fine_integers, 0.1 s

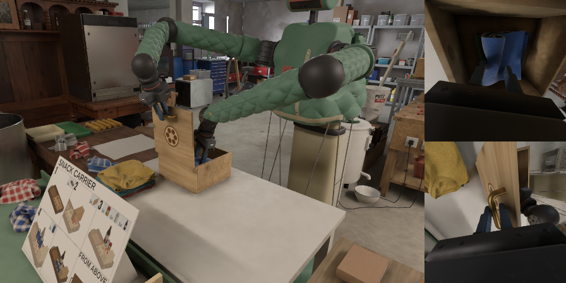R 785 -147 324, -38 -6 -92, -92 -12 38, 18. L 626 -122 110, 3 -26 -97, -9 -96 26, 40. Camera 1326 798 616, -60 -72 -35, -77 63 2
78493,-14671,32368,21262,-18564,-3619,1779,62629,-12180,11042,28782,-1175,612,4026

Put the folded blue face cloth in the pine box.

78494,-14661,32372,21263,-18564,-3620,1779,62664,-12066,11605,28794,-1051,613,5387
